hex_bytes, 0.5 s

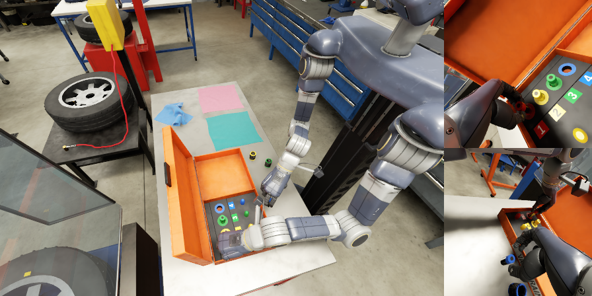R 194 741 351, 0 100 1, -65 0 -76, 38, tips 15 21 125, 24 73 125, 6 73 125, -10 40 66, -22 39 60. L 20 747 178, 1 100 0, 100 -1 -1, 11, tips 15 -32 124, 24 -61 126, 6 -56 125, -10 -43 56, -22 -42 51. Base. Camera 817, -1 77 63, 100 1 0

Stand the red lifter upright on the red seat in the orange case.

8008008008008008009B58008008008008008008008008008008008008008008007E08058078BA82D7FFFF8800800800800800800800800800800800800800800800800800800
